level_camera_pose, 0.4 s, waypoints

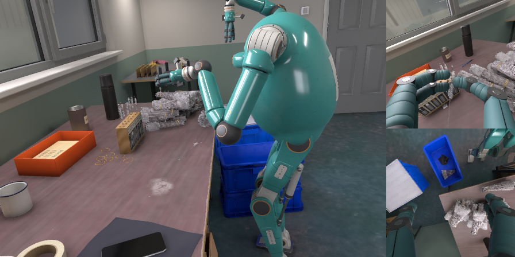R 209 132 1800, 0 100 0, -33 0 -95, 126, tips 0 -75 146, 12 74 147, -12 74 147. L -174 264 1317, -85 29 45, 53 34 77, 3, tips 0 12 129, 12 -9 130, -12 -9 130. Base. Camera 1273, -3 35 94, 100 8 0
R552533700500600500467500405126t500500500i500500500m500500500 L456566579415529545553534577003t500500500i500500500m500500500 B500500500

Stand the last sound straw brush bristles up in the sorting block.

L442556585403501525525514596000t500495497i500504498m500504498
